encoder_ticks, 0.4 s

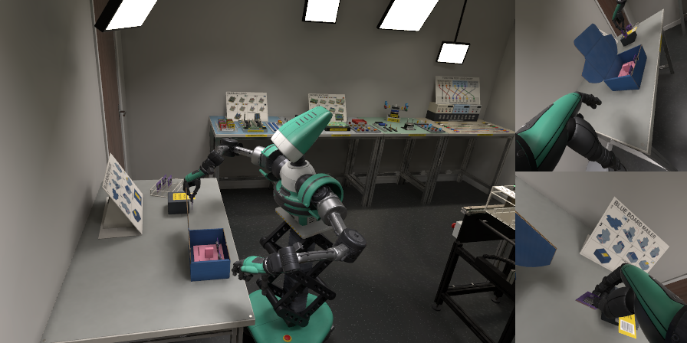R joints 99 61 -79 123 58 -93 79, 503 -210 1023, 4 -1 -100, 94 -35 4, 0, tips 15 40 124, 24 51 126, 7 53 125, -10 43 56, -22 42 51. L joints 56 77 -30 73 121 -87 -66, 491 458 1023, 9 -18 -98, -48 85 -20, 96, tips 15 12 123, 23 -106 124, 6 -106 125, -10 -40 66, -21 -39 60. Torso joints 229. Base. Camera 935 1327 1845, -42 -82 -40, -90 43 7
3175,2737,1150,3448,2706,990,2949,0,15,40,124,24,51,126,7,53,125,-10,43,56,-22,42,51,2690,2921,1712,2877,3424,1057,1302,96,15,12,123,23,-106,124,6,-106,125,-10,-40,66,-21,-39,60,229,0,0,2048

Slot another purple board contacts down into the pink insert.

3204,2519,1116,3410,2696,941,3043,0,16,53,119,22,44,123,6,48,122,-10,44,55,-21,41,51,2692,2922,1713,2877,3424,1055,1304,96,15,12,123,23,-106,124,6,-107,125,-10,-40,66,-21,-39,60,228,0,0,2048
